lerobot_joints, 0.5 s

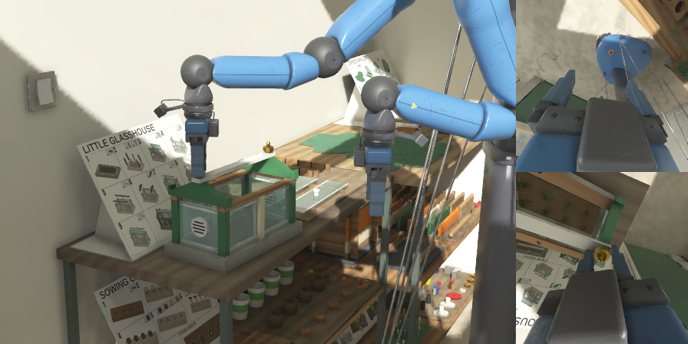R joints -29 44 50 0 -94 -153, 601 75 227, 0 0 -100, -4 100 0, 35. L joints 15 -35 142 0 -107 -15, 212 251 216, 0 0 -100, 0 -100 0, 94. Torso joints 836. Base. Camera 338 1846 734, 7 -96 -28, -100 -7 1
{"right_j1.pos": -29.3, "right_j2.pos": 43.8, "right_j3.pos": 50.2, "right_j4.pos": -0.2, "right_j5.pos": -94.2, "right_j6.pos": -153.0, "right_grip.pos": 38, "left_j1.pos": 15.3, "left_j2.pos": -35.1, "left_j3.pos": 142.0, "left_j4.pos": 0.0, "left_j5.pos": -106.9, "left_j6.pos": -15.4, "left_grip.pos": 100, "t1.pos": 836.4, "forward.pos": 0.0, "left.pos": 0.0, "turn_left.pos": 0.0}

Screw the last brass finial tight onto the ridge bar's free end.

{"right_j1.pos": -29.3, "right_j2.pos": 43.8, "right_j3.pos": 50.3, "right_j4.pos": -0.2, "right_j5.pos": -94.2, "right_j6.pos": -153.0, "right_grip.pos": 0, "left_j1.pos": 15.3, "left_j2.pos": -35.1, "left_j3.pos": 142.0, "left_j4.pos": 0.0, "left_j5.pos": -106.9, "left_j6.pos": -15.4, "left_grip.pos": 100, "t1.pos": 836.4, "forward.pos": 0.0, "left.pos": -0.2, "turn_left.pos": 0.0}
